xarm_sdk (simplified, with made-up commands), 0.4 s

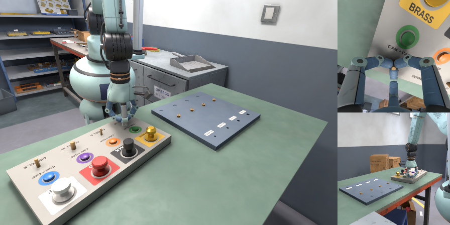R 386 -100 36, 1 -1 -100, 21 -98 1, 5, tips 0 -10 130, 9 5 131, -9 5 131. Base. Camera 922 -316 383, -70 53 -47, 59 81 4
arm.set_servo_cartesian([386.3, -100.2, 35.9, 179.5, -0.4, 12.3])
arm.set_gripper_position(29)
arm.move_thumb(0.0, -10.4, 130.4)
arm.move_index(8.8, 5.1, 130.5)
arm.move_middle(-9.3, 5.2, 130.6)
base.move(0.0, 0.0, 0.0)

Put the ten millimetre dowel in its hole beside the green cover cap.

arm.set_servo_cartesian([385.8, -99.7, 46.7, 179.5, -0.2, 12.3])
arm.set_gripper_position(205)
arm.move_thumb(0.0, -28.1, 132.7)
arm.move_index(26.4, 15.3, 133.3)
arm.move_middle(-26.4, 15.4, 133.3)
